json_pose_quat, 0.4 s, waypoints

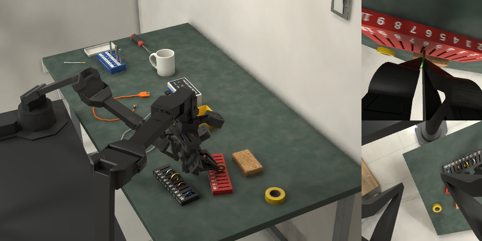R 364 -212 265, -10 0 -99, 2 100 -1, 66. L 554 -28 48, 79 -20 -58, 27 96 3, 2. Camera -90 -1452 1292, 29 78 -56, 93 -37 -4
{"right": {"position": [0.364, -0.212, 0.265], "rotation": [0.051, -0.012, -0.999, 0.003], "gripper": 0.066}, "left": {"position": [0.554, -0.028, 0.048], "rotation": [0.457, 0.126, 0.879, -0.047], "gripper": 0.002}}

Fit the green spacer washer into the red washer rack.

{"right": {"position": [0.364, -0.211, 0.264]}, "left": {"position": [0.555, -0.032, 0.044], "rotation": [0.456, 0.125, 0.880, -0.049], "gripper": 0.000}}
